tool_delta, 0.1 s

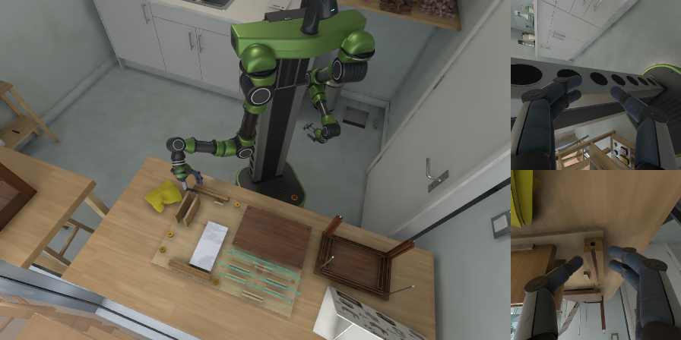R -223 1174 666, 47 87 -17, 33 0 94, 37, tips 0 -27 145, 12 26 147, -12 26 146. L 402 1226 1108, -48 50 72, 45 84 -29, 41, tips 0 30 146, 12 -29 146, -12 -29 147. Base. Camera 2038, 5 83 55, 100 -6 0

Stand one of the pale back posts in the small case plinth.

R503500513500500500501t500501500i500500500m500499500 L500500500500500500499t500500500i500500500m500500500 B500500500
